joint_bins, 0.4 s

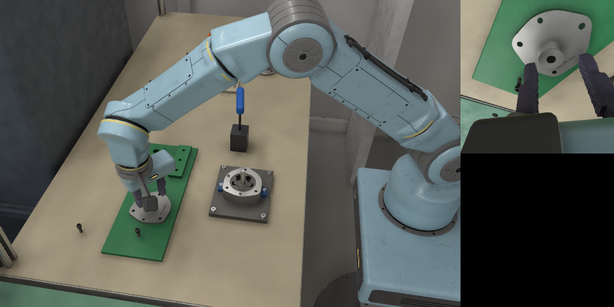R joints -17 46 -5 82 -11 61 36, 640 141 53, 0 0 -100, -67 -74 0, 41. Torso joints 505. Camera 364 688 727, 12 -72 -68, -99 -17 0

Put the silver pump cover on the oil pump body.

129 133 129 131 132 118 130 147 128
